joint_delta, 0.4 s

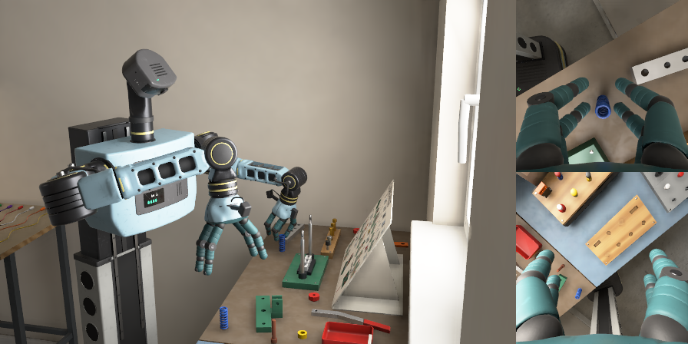R joints 105 44 -87 96 -87 100 -18, 513 -198 1091, 16 -6 -98, -34 -94 0, 112, tips 19 -66 131, 19 66 131, -19 66 131, -19 -66 131. L joints -62 44 52 124 -121 107 76, 143 503 844, -34 5 -94, 14 99 0, 31, tips 18 24 131, 19 -24 131, -19 -24 131, -19 24 131. Torso joints 691. Base. Camera 1229 -1064 1581, -58 77 -26, 81 59 -2

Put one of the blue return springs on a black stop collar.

Rt500500500i500500500m500500500r500500500 L500500500500500500500484t500491500i500508500m500508500r500491500 B500500500
